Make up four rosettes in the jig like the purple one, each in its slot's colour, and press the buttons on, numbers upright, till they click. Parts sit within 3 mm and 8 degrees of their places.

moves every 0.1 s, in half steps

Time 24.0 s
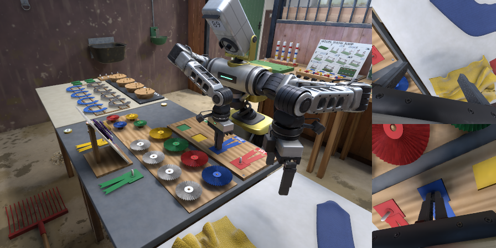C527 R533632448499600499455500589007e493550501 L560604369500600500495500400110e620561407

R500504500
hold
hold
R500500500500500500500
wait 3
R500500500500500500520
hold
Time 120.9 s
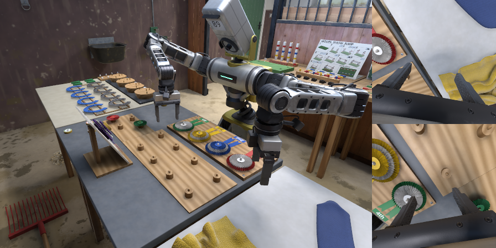C527 R479619486500600499404500471078e458545555 L552607379500600500494500400095e618565405

R384502546e486524565
R386504544e490524555
R399508538e492522541
R417512533e495520529
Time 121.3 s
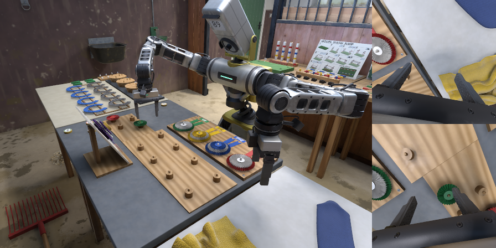C527 R454620496501600499404500471078e456550568 L552607379500600500494500400095e618565405

R443516522e497514516
R470518511
R489510504
R496504501
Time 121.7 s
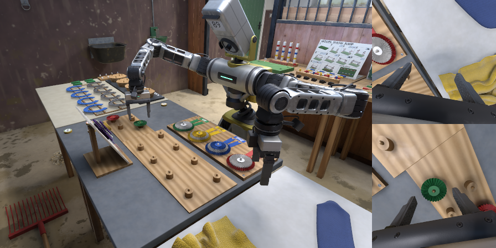C527 R444623500500600500404500471078e455552570 L552607379500600500494500400095e618565405

R500500500
hold
hold
hold
R500512498
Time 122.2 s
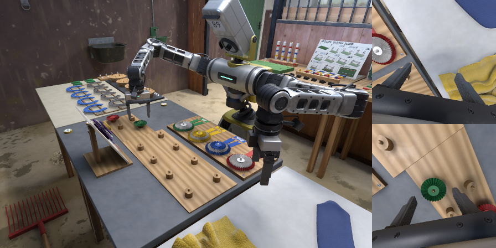C527 R444623500500600500404500471078e455552570 L552607379500600499494499400095e618565405

R502526498
R502532498
R500528498
R500520500
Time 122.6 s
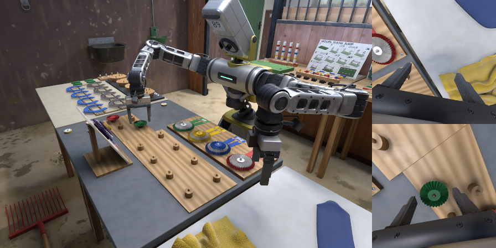C527 R444628500500600500404500471078e454555569 L552607379500600499494499400095e618565405

R500510500500500500483
R500504500
hold
hold
R500498500
